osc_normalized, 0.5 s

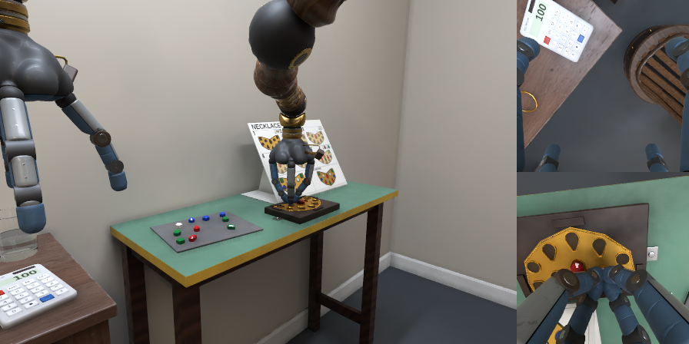R 692 -452 51, 0 0 -100, 72 70 0, 4, tips 0 -11 181, 12 0 181, 0 12 181, -12 0 182. L 469 220 223, 0 0 -100, 0 -100 0, 195, tips 0 110 179, 110 0 179, 0 -110 179, -110 0 179. Camera -4 240 323, 76 -62 -20, -63 -78 0

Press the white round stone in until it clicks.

[-0.010, 0.002, -0.126, 0.000, 0.000, 0.000, 1.00, 0.000, 0.026, -0.018, -0.048, 0.004, -0.028, 0.000, -0.037, -0.029, 0.053, -0.004, -0.028, -0.006, 0.005, 0.002, -0.002, -0.004, 0.000, -1.00, 0.000, 0.000, 0.000, 0.000, 0.000, 0.000, 0.000, 0.000, 0.000, 0.000, 0.000, 0.000]
